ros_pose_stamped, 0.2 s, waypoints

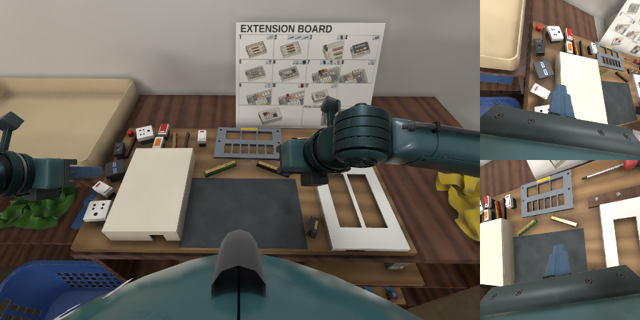R 411 -101 129, 45 23 -86, 11 -97 -20, 0. L 413 304 121, 60 -35 -72, -23 -94 27, 0. Base. Head 0 49. Camera 107 0 506, 66 0 -75, 0 -100 0
right_pose: {position: {x: 0.4113, y: -0.1009, z: 0.1289}, orientation: {x: -0.965, y: -0.031, z: -0.236, w: 0.112}}
right_gripper: {position: 0.0000}
left_pose: {position: {x: 0.4133, y: 0.3042, z: 0.1213}, orientation: {x: 0.926, y: -0.062, z: 0.333, w: 0.168}}
left_gripper: {position: 0.0000}
base: {forward: 0.0000, left: 0.0000, turn_left: 0.000}
head: {pan: -0.004, tilt: 0.851}

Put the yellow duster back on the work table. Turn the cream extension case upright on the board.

right_pose: {position: {x: 0.4115, y: -0.0446, z: 0.1273}, orientation: {x: -0.955, y: -0.034, z: -0.265, w: 0.128}}
left_pose: {position: {x: 0.4133, y: 0.3042, z: 0.1210}, orientation: {x: 0.926, y: -0.062, z: 0.333, w: 0.169}}
left_gripper: {position: 0.0001}
head: {pan: -0.005, tilt: 0.851}
